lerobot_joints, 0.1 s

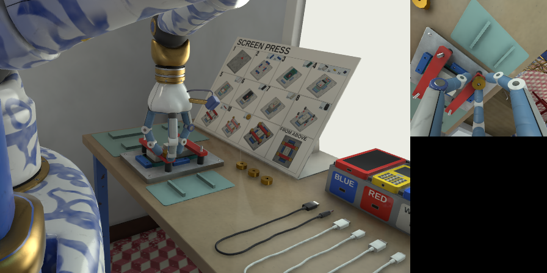R joints -62 -68 -100 128 -78 69 -107, 251 -302 58, 0 -2 -100, -40 92 -1, 31, tips 0 -23 147, 20 12 147, -20 12 147. Torso joints 527. Base. Camera -441 -117 359, 88 -33 -35, -33 -94 6
{"j1.pos": -62.1, "j2.pos": -67.6, "j3.pos": -99.7, "j4.pos": 128.2, "j5.pos": -78.4, "j6.pos": 69.4, "j7.pos": -107.4, "grip.pos": 22, "thumb_x.pos": 0.0, "thumb_y.pos": -23.4, "thumb_z.pos": 147.0, "index_x.pos": 19.9, "index_y.pos": 12.1, "index_z.pos": 146.7, "middle_x.pos": -20.0, "middle_y.pos": 11.8, "middle_z.pos": 146.5, "t1.pos": 526.6, "forward.pos": 0.0, "left.pos": 0.0, "turn_left.pos": 0.0}

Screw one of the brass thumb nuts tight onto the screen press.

{"j1.pos": -61.3, "j2.pos": -66.9, "j3.pos": -99.8, "j4.pos": 128.9, "j5.pos": -78.5, "j6.pos": 67.8, "j7.pos": -136.0, "grip.pos": 21, "thumb_x.pos": 0.0, "thumb_y.pos": -23.1, "thumb_z.pos": 146.5, "index_x.pos": 19.7, "index_y.pos": 12.1, "index_z.pos": 146.8, "middle_x.pos": -20.4, "middle_y.pos": 11.9, "middle_z.pos": 146.6, "t1.pos": 526.1, "forward.pos": 0.0, "left.pos": 0.0, "turn_left.pos": 0.0}
